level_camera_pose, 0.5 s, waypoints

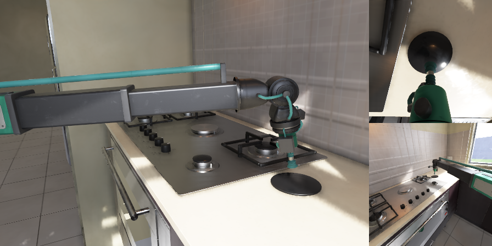R 259 288 634, 20 98 -1, 87 -18 -45, 40. Camera 336, -1 25 97, 100 4 0
R565572409520598499587482455040

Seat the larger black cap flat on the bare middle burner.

R567583408500600500589500455040
